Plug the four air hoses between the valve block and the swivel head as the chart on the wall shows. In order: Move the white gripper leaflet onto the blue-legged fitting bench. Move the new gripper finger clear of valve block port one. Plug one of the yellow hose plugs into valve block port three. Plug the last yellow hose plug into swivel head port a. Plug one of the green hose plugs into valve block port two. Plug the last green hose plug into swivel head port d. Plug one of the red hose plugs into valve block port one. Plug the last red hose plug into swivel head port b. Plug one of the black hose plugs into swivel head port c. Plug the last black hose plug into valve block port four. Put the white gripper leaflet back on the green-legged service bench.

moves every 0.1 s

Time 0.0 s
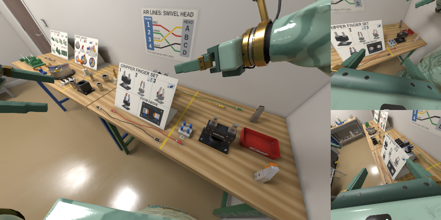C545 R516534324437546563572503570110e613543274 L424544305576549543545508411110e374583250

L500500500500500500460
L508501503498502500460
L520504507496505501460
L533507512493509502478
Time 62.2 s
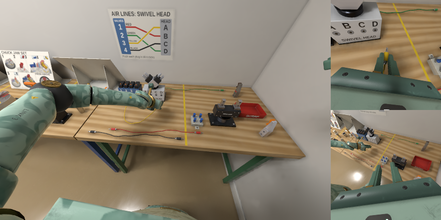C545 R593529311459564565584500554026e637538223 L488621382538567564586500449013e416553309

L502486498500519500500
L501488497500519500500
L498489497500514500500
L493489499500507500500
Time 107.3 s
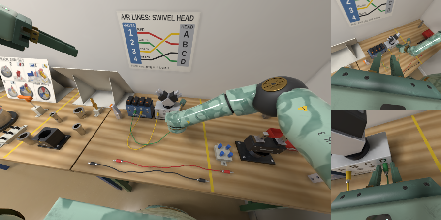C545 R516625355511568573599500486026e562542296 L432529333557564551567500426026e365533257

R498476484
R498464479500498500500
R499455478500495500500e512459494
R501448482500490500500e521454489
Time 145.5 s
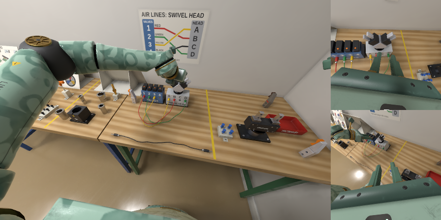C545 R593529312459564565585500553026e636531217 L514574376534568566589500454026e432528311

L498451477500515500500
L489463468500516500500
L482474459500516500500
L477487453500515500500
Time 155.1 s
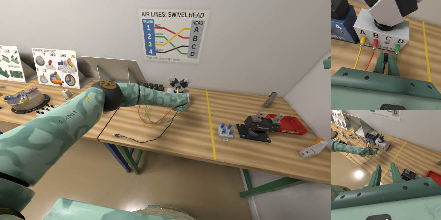C545 R593529311459564565585500553026e636530217 L519620381512567573599500483013e455553310

hold
hold
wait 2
L501505507
L502510513
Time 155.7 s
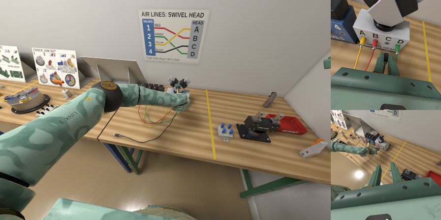C545 R593529311459564565585500553026e636530217 L519621383512567573599501483013e456554310

L502509512
L501504508
L501500506
L501500505
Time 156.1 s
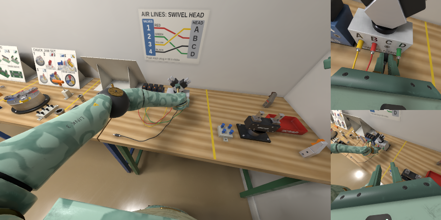C545 R593529311459564565585500553026e636530217 L520623387512567573599500483013e459558308

L501500505
L501499505
L501499507
L501499507
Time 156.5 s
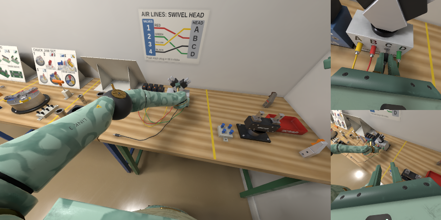C545 R593529311459564565585500553026e636530217 L520624389512568573599500483013e462559307

L501498506
hold
L501498503
hold
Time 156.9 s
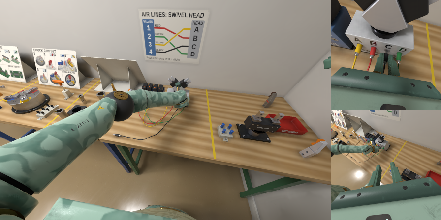C545 R593528311459564565585500553026e636530218 L520624390512568572599500483013e463560307

L501498503501500499500
L502499507500500496500
L503499511500500492500
L503500511500500491500
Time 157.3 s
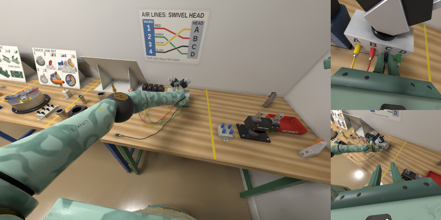C545 R593528311459564565585500553026e636530218 L521624392517568571598493484013e463561307

L502500513500501494500
L502501513502501503500
L502500512504501510500
L502499508504500508500
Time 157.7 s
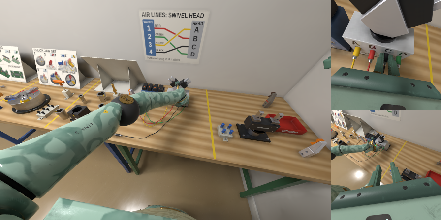C545 R593528311459564565585500553026e636530218 L521624394514569571599497484013e467562305

hold
hold
L501499508
hold
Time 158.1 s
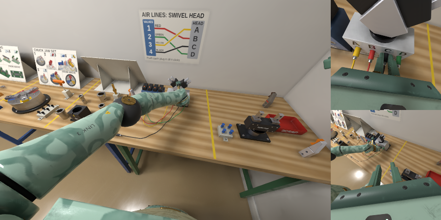C545 R593528311459564565585500553026e637530218 L521624394512569571599500484013e469563305

hold
L501498505
L500498501
L500498499
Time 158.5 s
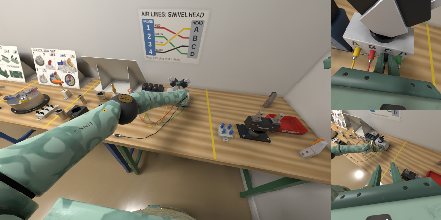C545 R593529311459564565585500553026e636530217 L520624393512568572599500484013e466561305

L500498498
L500498498
hold
hold
hold
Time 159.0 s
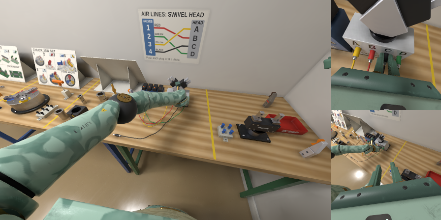C545 R593529311459564565585500553026e636530217 L520624392512568573599500483013e465561305

L500498499500500500513
hold
L500498500
hold
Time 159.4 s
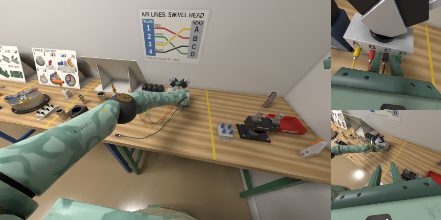C545 R593529311459564565585500553026e636530217 L521624393512568572599500483026e466561306

R498501500 L500498499
R488505499500496500500 L499488492
R475511499500492499500 L496476484
R463517500499489498500 L490465478500501500500
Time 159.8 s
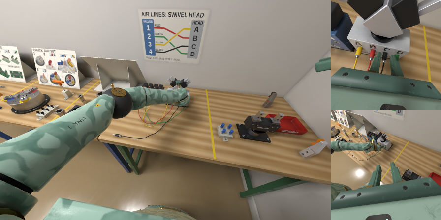C545 R588531311456564562582500558026e636530218 L520619389512568573599500483026e460556308

R456521500499487498500 L484459474500502500500
R453522499499486499500 L475459475500505500500
R452522498499486499500 L468462477500507500500e448460504
R452522498499486498500 L463463479500508500500
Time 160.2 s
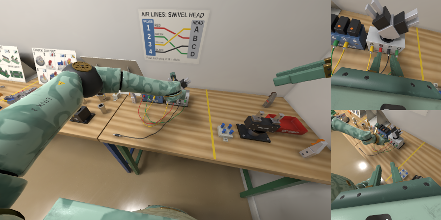C545 R569541312446567552569499573026e635526225 L511602379517567572597500477026e440539313

R452523498499485498500 L462464479500508500500
R453523498499485499500 L462465480500508500500
R453522499499485499500 L463464480500508500500
R454522499499486499500 L462464480500508500500
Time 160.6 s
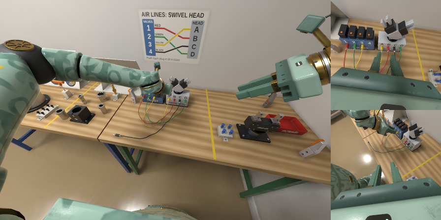C545 R548551311439569538551498586026e631520238 L495587370526566570594500466026e417528308

R454522498499486498500 L462464480500508500500e450476475
R453522498499486498500 L462464479500508500500e452479471
R453522498500485499500 L463464479500508501500
R454522499500485499500 L463465479500509501500
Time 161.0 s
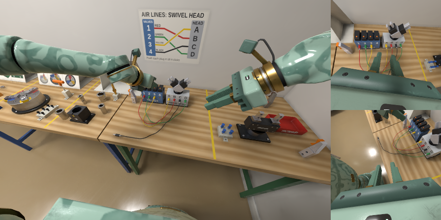C545 R531560311435572525535499594026e623517255 L481574362533566568590500456026e397519296

R455522499499486499500e469498542 L462464480500509500500
R454522499499486499500 L462464479500508500500
R455522499500486499500 L462464479500508500500
R462518499500488499500 L463464479500508500500
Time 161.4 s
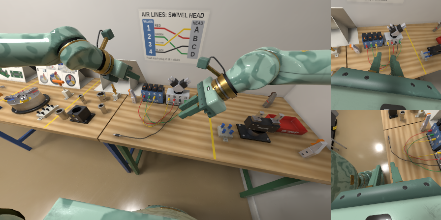C545 R509571310432573508511500599026e609517273 L464557352542565563583500444026e379519280

R471514499500491499500 L463465479500508500500
R482508499500495499500 L463464479500508500500
R491504499500497500500 L462464479500509500500
L462465478500509500500
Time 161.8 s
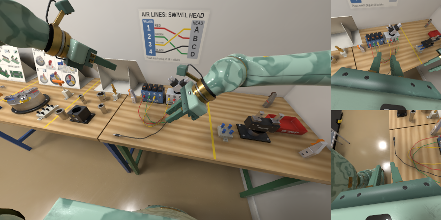C545 R501575310433574502502500600026e602520279 L450544344549564559577500436026e369525264

R500500500 L462468478500508500500
L467473481499507501500
L474479485499506500500
L484486491
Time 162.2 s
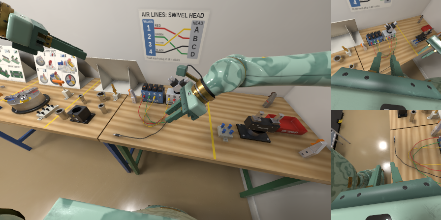C545 R500575310433574501502500600026e601520280 L434531334556564552568500427026e365531256

L492493496500502500500
hold
L500499499
L500499499
hold
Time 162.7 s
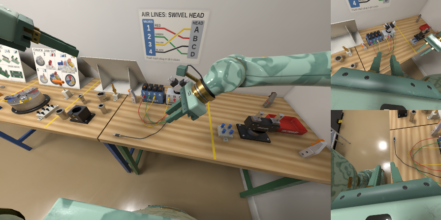C545 R500575310433574501502500600026e601520280 L432529333557564551567500426026e364531256

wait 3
L501500500
R501500500
hold
hold
R500499499 L500499499
hold
B501504500
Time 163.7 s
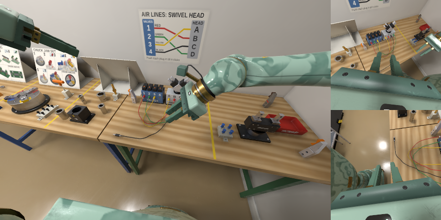C545 R500575310433574501502500600026e602520280 L432529333557564551567500426026e364531256

B502513499
B503522498
B504530497
B505538496
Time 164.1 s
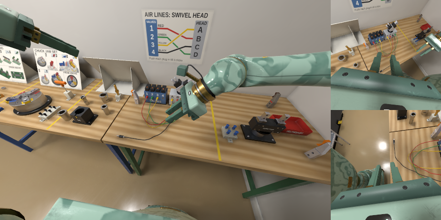C545 R500575310433574501502500600026e601520280 L432529333557564551567500426026e364531256

B507544495
B508549495
B508553495
B508554495
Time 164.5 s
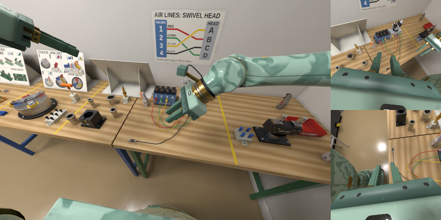C545 R500575310433574501502500600026e598520280 L432529333557564551567500426026e361531257

B508554494
B508553494
B507549495
B506544496
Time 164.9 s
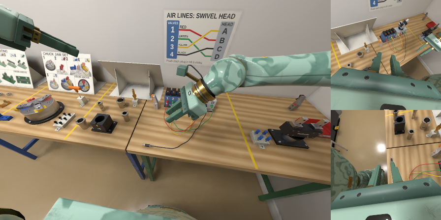C545 R501575310433574501502500600026e602520279 L432529333557564551567500426026e365531255

B506538497
B505531497
B503522498
B502513499
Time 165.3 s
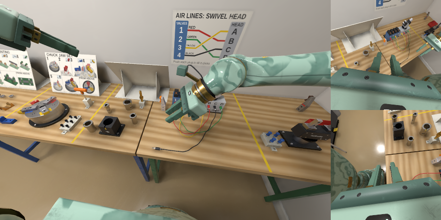C545 R501575310433574501502500600026e602520279 L432529333557564551567500426026e365531255

hold
hold
hold
hold
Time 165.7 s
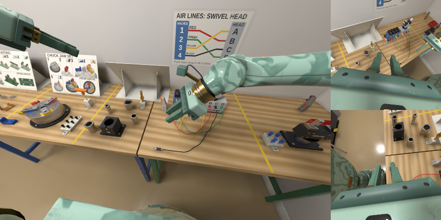C545 R500575310433574501502500600026e601520280 L432529333557564551567500426026e364531256

hold
R500513500
R500528500
R499542500
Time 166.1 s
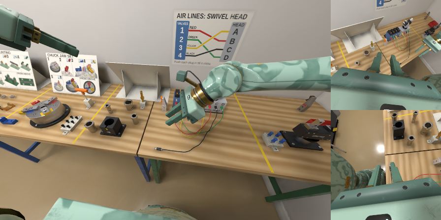C545 R500581310433574501502500600026e601523281 L432529333557564551567500426026e364531256

R499550501
R499553501
R500553500
R500554500e491527508
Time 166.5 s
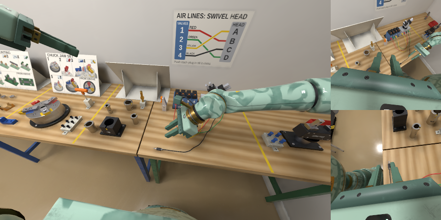C545 R500600311433574501501500600026e599535285 L432529333557564551567500426026e364531256

R500553501
R499545500
R500534500
R500521500
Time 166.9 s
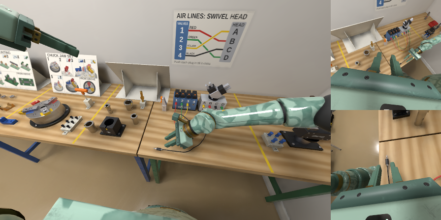C545 R500623311433574501501500600026e595547287 L432529333557564551567500426026e364531256

R501510500
R501503500
hold
hold
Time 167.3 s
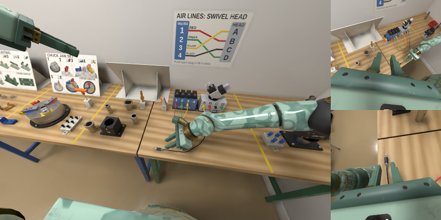C545 R500626311433574501502500600026e595549287 L432529333557564551567500426026e364531256

R500499500
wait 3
R492507500500504500500
R483515500500508500500e477499511
R479519500500509500500e476505510
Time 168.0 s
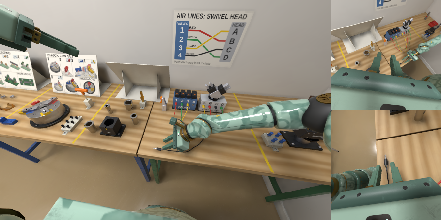C545 R496629311433574505507500600026e590548289 L432529333557564551567500426026e364531256

R481518500500508500500
R488518499500505500500
R495517500e494517500
R498513500e496511500
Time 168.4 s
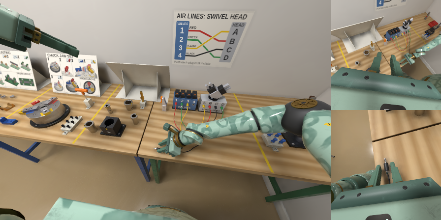C545 R491637311434574510515500599026e584554291 L432529333557564551567500426026e364531256

R499509500500501500491e497507500
R500506500e498503500
R501505500
R501503500501500500483
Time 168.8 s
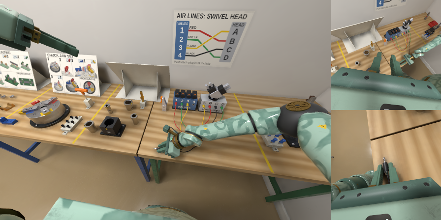C545 R490639311434574510515500599017e583556291 L432529333557564551567500426026e364531256

hold
hold
R501503499499500499500
hold
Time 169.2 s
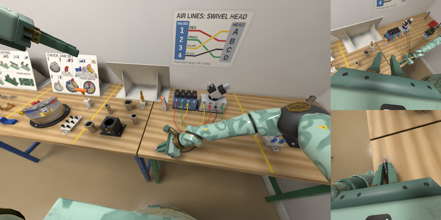C545 R490639311433574511515499599013e584556291 L432529333557564551567500426026e364531256

hold
R501492499
R501479499
R500465500
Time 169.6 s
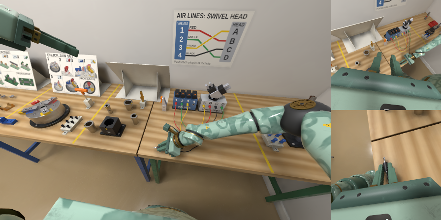C545 R491635311434574511516500599013e585553291 L432529333557564551567500426026e364531255

R500458499
R502456501500500500500e508465499
R505460505500502500500e507467498
R510474512500509500500
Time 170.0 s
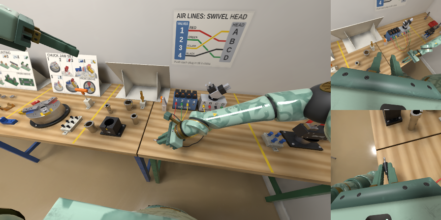C545 R492618312434574512517500599013e588540290 L432529333557564551567500426026e364531256

R516490519500516500500
R520497523500518501500
R521499523500519501500
R521499523500520500500
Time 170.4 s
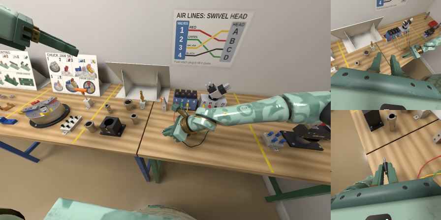C545 R499615321439574527541501591013e595543287 L432529333557564551567500426026e364531256

R520498523501520500500
R521498523501519500500e509509494
R521499523500519500500
R522499522500519499500
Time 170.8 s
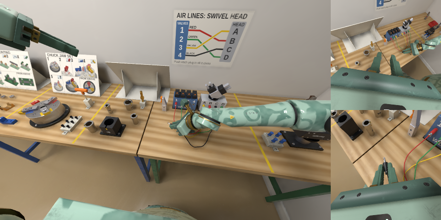C545 R508614331449574543565501576013e600548284 L432529333557564551567500426026e364531256

R521499521500519499500
R521499520501519500500
R520499519501519500500
R520499518500519500500
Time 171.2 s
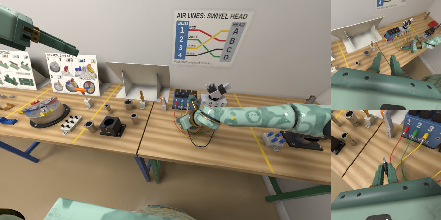C545 R518614340463574556584500555013e601551283 L432529333557564551567500426026e364531256

R520499518500519500500e496499502
R520500517500520500500
R520499516500520499500
R520500515500519499500
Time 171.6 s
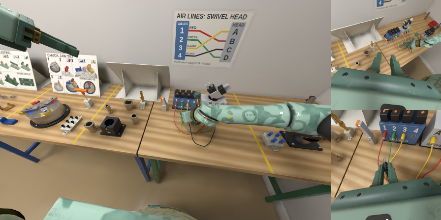C545 R526615348481574564596500528013e599551284 L432529333557564551567500426026e364531256

R519500514500519500500
R519501513500519500500
R519501514500519500500
R517503515499517499500e488497507
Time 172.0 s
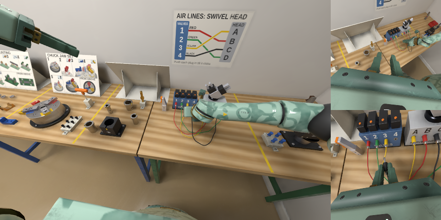C545 R535615354499575567600501500013e596552286 L432529333557564551567500426026e364531256

R516507518499515499500e485494509
R512514526500509500500e480494511
R508519531e480500509
R504512526
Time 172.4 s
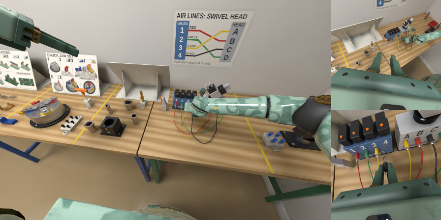C545 R540621365509575565599500486013e589551290 L432529333557564551567500426026e364531256

R502505516
R501500508
hold
R500499500
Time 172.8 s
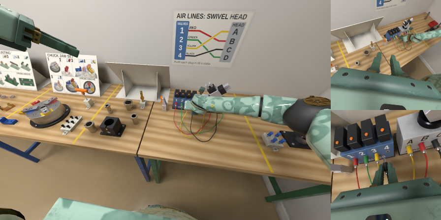C545 R541622369509575566599500486013e586552290 L432529333557564551567500426026e364531256

hold
hold
R500500500
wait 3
R506501500
R511504502500501500500
